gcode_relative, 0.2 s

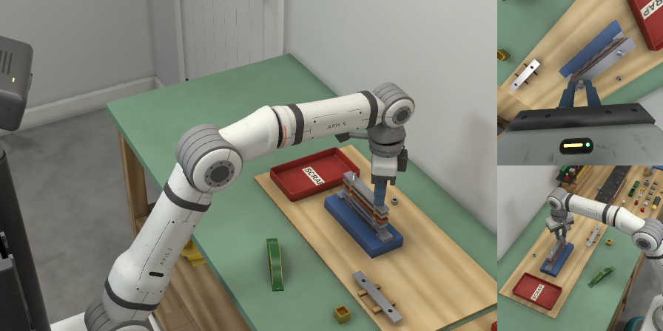R 634 -29 134, 0 0 -100, 57 82 0, 21. Base. Camera -149 -980 1154, 36 70 -62, 89 -46 -1

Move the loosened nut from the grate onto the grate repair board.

G91 G1 X-0.2 Y-0.3 Z0.0 A-0.1 B0.0 C-24.6 S21.0
